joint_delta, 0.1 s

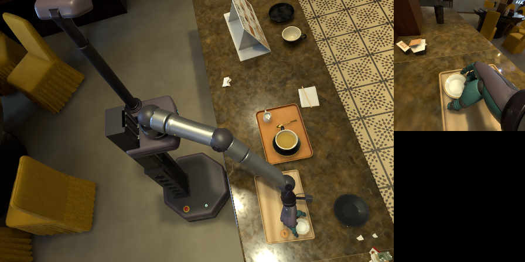R joints 32 89 -8 36 129 -41 -40, 620 -521 23, 42 -28 -87, -56 -83 0, 60, tips 15 -4 124, 14 97 125, 6 44 74, -10 40 66, -21 39 60. Torso joints 972. Base. Camera 440 -691 1532, -14 44 -89, 97 -13 -21

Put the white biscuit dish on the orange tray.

R499499500502500500501499t500500500i500500500m500500499r500500499l500500500 B500500500
